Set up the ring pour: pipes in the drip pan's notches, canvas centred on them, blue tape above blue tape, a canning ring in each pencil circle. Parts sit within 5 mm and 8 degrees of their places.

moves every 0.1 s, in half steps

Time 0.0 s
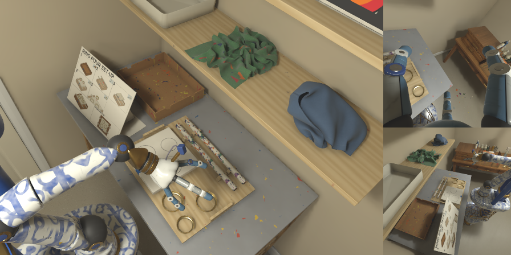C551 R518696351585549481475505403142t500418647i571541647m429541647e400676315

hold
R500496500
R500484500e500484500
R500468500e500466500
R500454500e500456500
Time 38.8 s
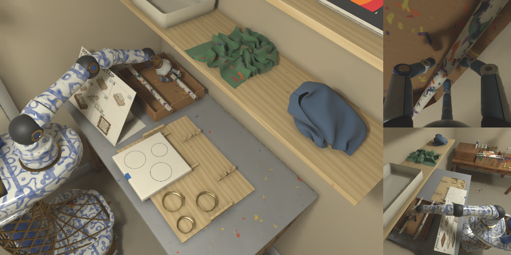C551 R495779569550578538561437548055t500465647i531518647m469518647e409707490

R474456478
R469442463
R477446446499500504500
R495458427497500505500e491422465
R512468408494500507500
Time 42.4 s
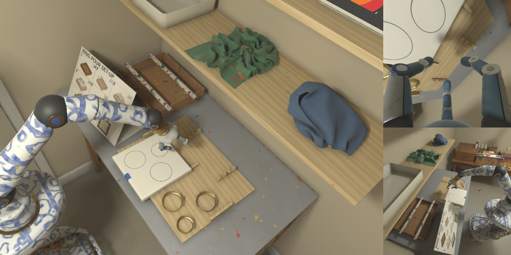C551 R502757436535589528570455556062t500461647i534519647m466520647e414665392

B474471500
B478474500
B482479500
B486484500
R500500502 B491490500
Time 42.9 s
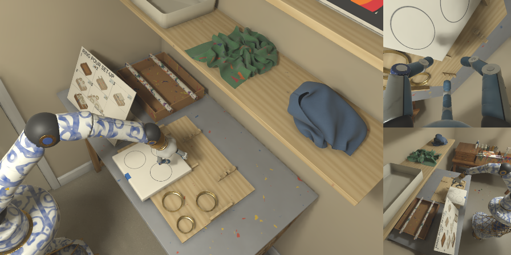C551 R501757421536589528570455556062t500461647i534519647m466520647e413665375

hold
hold
hold
hold
hold
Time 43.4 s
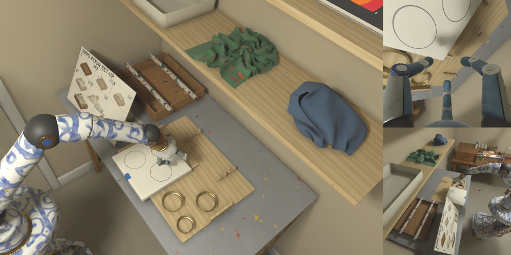C551 R502757420535589528570455556062t500461647i534519647m466520647e413665374

hold
hold
R504500493498500498500
R515502479495502495500
R530502455492506488500e506498489
R546502432488508481500e509496479
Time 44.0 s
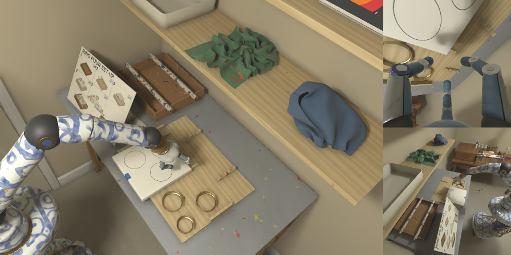C551 R506758414542588523568453556062t500461647i534519647m466520647e413665373

R556498412485508474500e509496475
R563494399482506469500e510496474
R567486392481502465500e511494468
R567480392484498462500e510492463
R558478402488490461500e509492461
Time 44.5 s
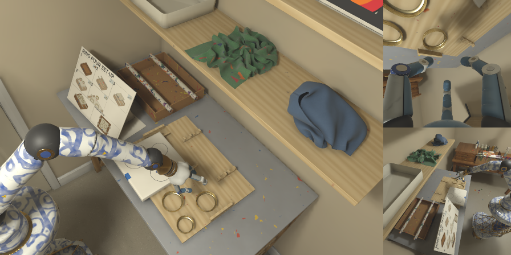C551 R524754387566574511554443562062t500461647i534519647m466520647e416664364

R545478418492482461500e509494459
R526482436495472466500e508492455
R501492459501464476500e506492454
R475502476507458485500e504492454
R448512493513454495500e502494453
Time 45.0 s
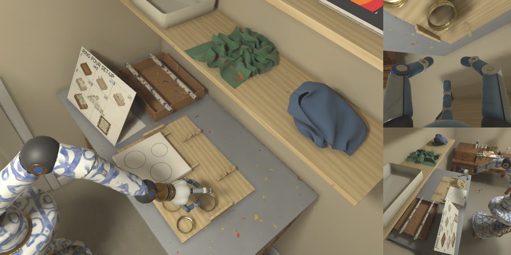C551 R525752376575557533519433572062t500461647i534519647m466520647e418662353

R424522502517452506500e501494451
R405528506519452514500e500494453
R390528507520452523500
R384526505519456527500
R387524500516462528500
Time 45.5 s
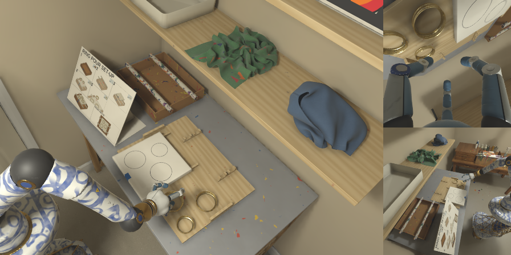C551 R498758378546559567504423564062t500461647i534519647m466520647e418660342

R398518496512466527500e498500471
R415512496509472524500e499500475
R440506495506482520500e500500482
R466502499504488511500e502502490
R488502499503494505500
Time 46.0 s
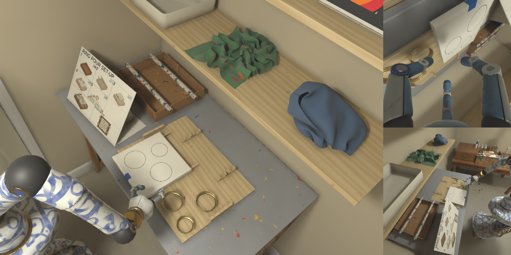C551 R480761377523560577506420560062t500461647i534519647m466520647e417659337

hold
hold
hold
R480502498501496504500
R462506498502492511500
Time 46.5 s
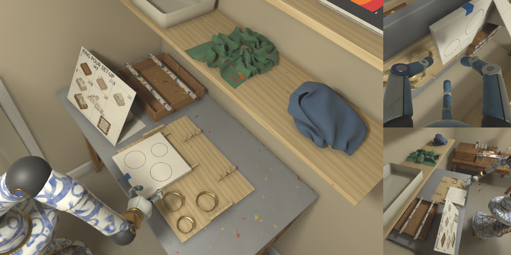C551 R478761377520559578506420559062t500461647i534519647m466520647e417659336

R461516502504490511500
R468528507504490511500
R481534510
R492530510
R496520507
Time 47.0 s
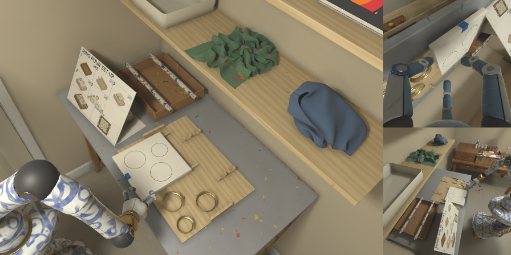C551 R472768379512559580508419558062t500461647i534519647m466520647e421663336

hold
hold
R500500500
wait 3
R501522506500498502500
R499546512
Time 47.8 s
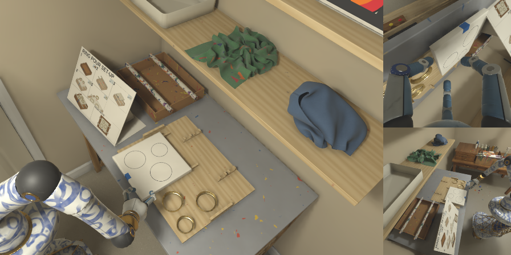C551 R472770379512559580508419559062t500461647i534519647m466520647e422664336

R499558514
R499554514
R498546518
R501534523500500500500
R502520527
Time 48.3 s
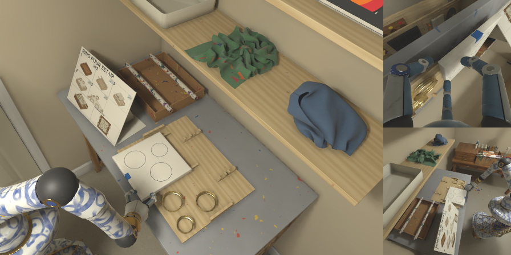C551 R471783384511559580509419558062t500461647i534519647m466520647e430673337

R504508529
R503502531
R505500532
R505498532
R504496529502500498500
